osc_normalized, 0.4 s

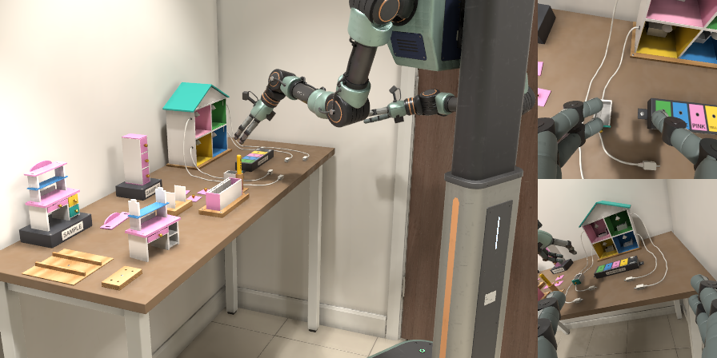R 528 -171 176, 73 64 -26, 57 -77 -28, 126, tips 0 -75 146, 12 74 147, -12 74 147. L 649 250 149, 54 29 -80, 56 -82 8, 50, tips 0 34 146, 12 -33 146, -12 -33 146. Base. Camera -1113 1375 682, 78 -54 -31, -57 -82 -1

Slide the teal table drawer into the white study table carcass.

[-0.002, 0.004, 0.002, 0.000, 0.000, 0.000, -1.00, 0.000, 0.000, 0.000, 0.000, 0.000, 0.000, 0.000, 0.000, 0.000, -0.126, 0.124, -0.349, 0.040, 0.072, -0.009, 0.19, 0.000, 0.000, 0.000, 0.000, 0.000, 0.000, 0.000, 0.000, 0.000, 0.000, 0.000, 0.000]
